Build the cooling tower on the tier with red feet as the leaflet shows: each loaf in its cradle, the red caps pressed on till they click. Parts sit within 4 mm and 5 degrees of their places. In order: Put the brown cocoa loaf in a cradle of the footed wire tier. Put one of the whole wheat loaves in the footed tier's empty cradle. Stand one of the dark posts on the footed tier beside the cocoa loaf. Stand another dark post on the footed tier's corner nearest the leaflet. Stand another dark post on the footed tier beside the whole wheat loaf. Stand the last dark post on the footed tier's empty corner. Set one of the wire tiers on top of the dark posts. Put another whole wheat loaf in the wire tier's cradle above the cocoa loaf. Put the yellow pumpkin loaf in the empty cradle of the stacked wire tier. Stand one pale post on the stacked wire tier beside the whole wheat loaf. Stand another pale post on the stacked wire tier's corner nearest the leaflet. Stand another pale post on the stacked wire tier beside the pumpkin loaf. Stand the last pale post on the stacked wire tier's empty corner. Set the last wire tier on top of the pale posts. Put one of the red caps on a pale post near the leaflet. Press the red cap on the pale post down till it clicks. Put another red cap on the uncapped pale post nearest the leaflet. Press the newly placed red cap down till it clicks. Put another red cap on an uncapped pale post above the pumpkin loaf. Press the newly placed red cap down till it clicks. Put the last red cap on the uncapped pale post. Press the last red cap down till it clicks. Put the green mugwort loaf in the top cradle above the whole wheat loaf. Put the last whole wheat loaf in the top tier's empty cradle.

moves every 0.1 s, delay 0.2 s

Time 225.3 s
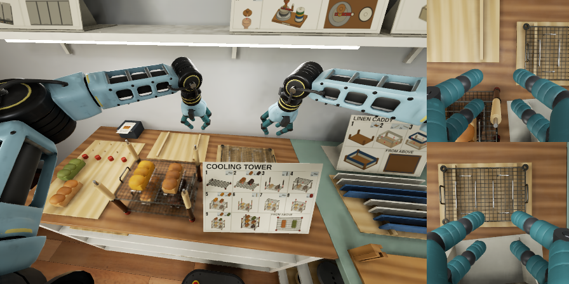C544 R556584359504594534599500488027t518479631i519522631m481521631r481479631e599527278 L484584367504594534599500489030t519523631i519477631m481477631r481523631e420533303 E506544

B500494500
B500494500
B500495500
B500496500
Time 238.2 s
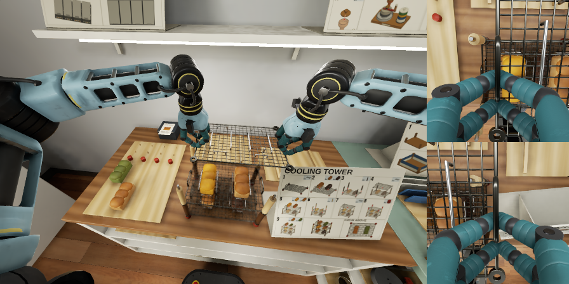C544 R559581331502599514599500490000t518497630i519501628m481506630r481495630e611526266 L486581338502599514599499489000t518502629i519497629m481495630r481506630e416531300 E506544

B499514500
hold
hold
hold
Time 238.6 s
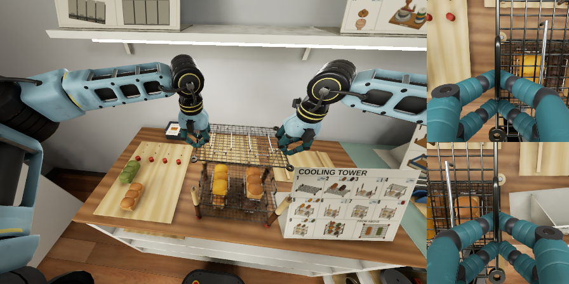C544 R559581331502599514599500490000t518497630i519501628m481506630r481495630e611526266 L487581338503599514599499489000t518502629i519497629m481495630r481506630e416531300 E506544

hold
hold
hold
hold
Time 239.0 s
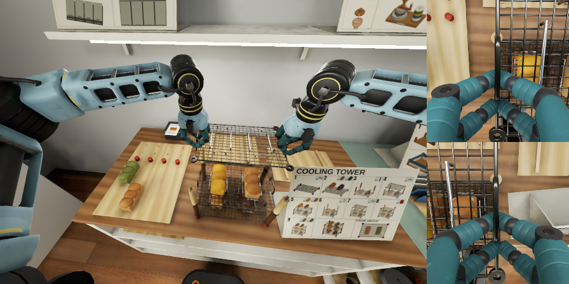C544 R558581331501599514599500490000t518497630i519501628m481506630r481495630e609526266 L486581338502599515599500489000t518502629i519497629m481495630r481506630e414531300 E506544

hold
hold
R500503493 L500503493
R499507487 L499507487
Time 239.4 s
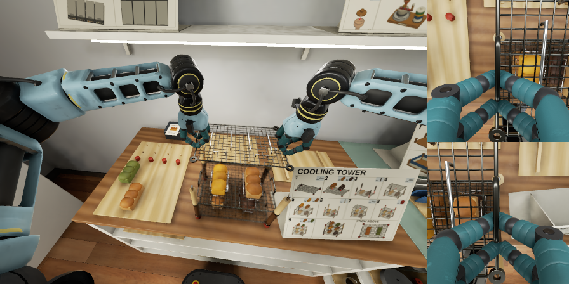C544 R558581331501599514599500490000t518497630i519501628m481506630r481495630e609526266 L486581338502599515599500489000t518502629i519497629m481495630r481506630e414531300 E506544

R497511480 L497512480
R497514475 L497514475
R498516472 L498516473
R498517472 L498516473
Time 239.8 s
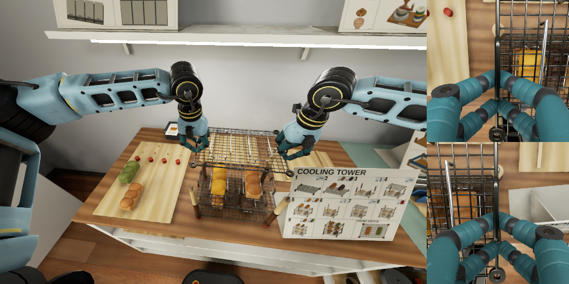C544 R558585325502599515599500490000t518497630i519501628m481506630r481495630e612527264 L486585333502599515599500489000t518502629i519497629m481495630r481506630e412532299 E506544

R499515476501500500500 L498515476500500500500
R498512480 L498512481
R499508486 L498508486
R499504491 L499505491500500500500
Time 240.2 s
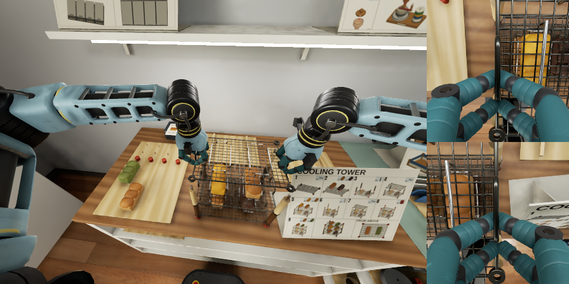C544 R557591317502599516599500490000t518497630i519502628m481506630r481495630e615530260 L485590325502599515599500489000t518502629i519497629m481495630r481506630e409534299 E506544

R499502495 L499502495
hold
hold
hold
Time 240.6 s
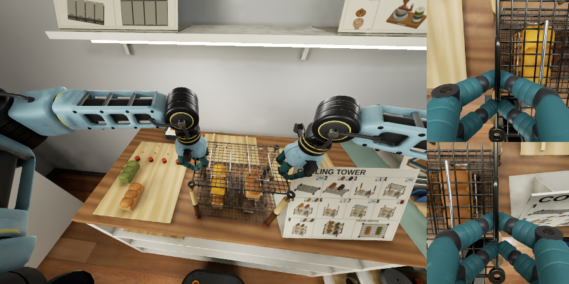C544 R557592315501599515599500490000t518497630i519501628m481506630r481495630e616531259 L485592323502599515599500489000t518502629i519497629m481495630r481506630e409534299 E506544

hold
R499499499500500500500 L499500499
R499501499 L499502499
R499502499 L499503499
R499503499 L499504498
R499503499 L499504498
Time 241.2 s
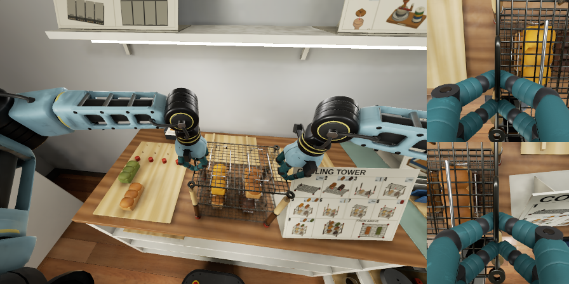C544 R557593315501599515599500490000t518497630i519501628m481506630r481495630e616531259 L485593323502599515599500489000t518502629i519497629m481495630r481506630e409535299 E506544

R500504498 L499504498
R500505498 L499505498
R500506498 L500505499
R499506499 L500506499
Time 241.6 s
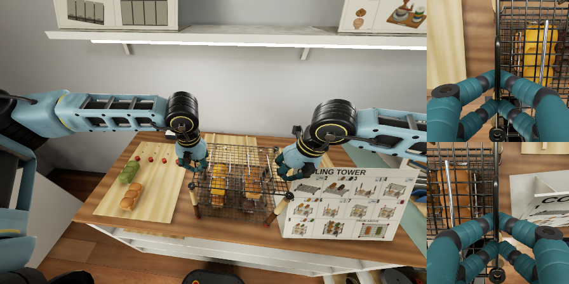C544 R557594315501599515599500490000t518497630i519501628m481506630r481495630e616531260 L485594323502599515599500489000t518502629i519497629m481495630r481506630e409535299 E506544

R499506499 L500506499
R499506499 L499506498
R499506498e498498502 L499506498
R500505498 L499506498
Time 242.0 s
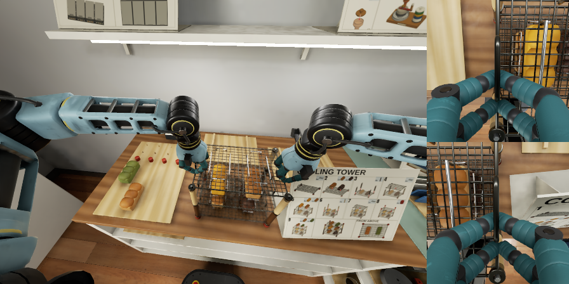C544 R557597315501599515599500490000t518497630i519501628m481506630r481495630e616532260 L485597323502599515599500489000t518502629i519497629m481495630r481506630e409536299 E506544

R500505498 L499505499
L499503499
hold
hold
